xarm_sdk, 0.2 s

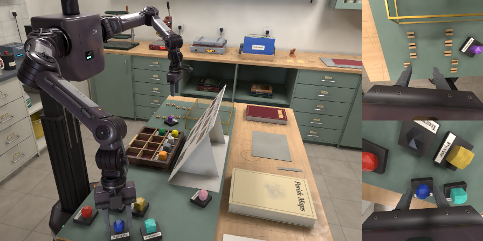R 532 -601 47, 11 -19 -98, 86 50 0, 50. L 451 288 123, 0 0 -100, -15 -99 0, 50. Base. Camera 836 -1102 673, -21 87 -45, 97 25 2
right.set_servo_cartesian([532.4, -601.1, 47.0, 179.9, 12.7, 120.1])
right.set_gripper_position(385)
left.set_servo_cartesian([451.2, 288.2, 123.1, -179.9, 0.0, -8.5])
left.set_gripper_position(388)
base.move(0.0, 0.0, 0.0)

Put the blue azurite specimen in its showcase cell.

right.set_servo_cartesian([533.1, -601.0, 45.1, 179.8, 12.7, 120.1])
left.set_servo_cartesian([450.8, 288.3, 123.3, -179.9, 0.0, -8.5])
base.move(0.0, 0.1, 0.0)
